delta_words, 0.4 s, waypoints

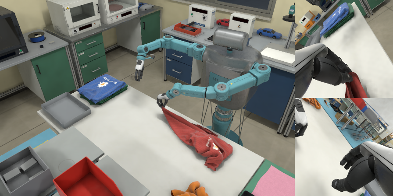R -100 991 1570, -6 98 -17, -33 -18 -93, 40, tips 15 20 125, 21 75 125, 4 74 125. L 62 1125 1393, -4 100 3, 91 5 -41, 0, tips 15 -38 126, 22 -51 126, 6 -49 125. Base. Camera 1204, -3 60 80, 100 4 0

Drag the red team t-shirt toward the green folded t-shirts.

R left 1 away 1 tipaway 0 open 1t500500500i500499500m500500500 L right 0 tipaway 0 open 1t504464482i497523488m499510495 B500391499
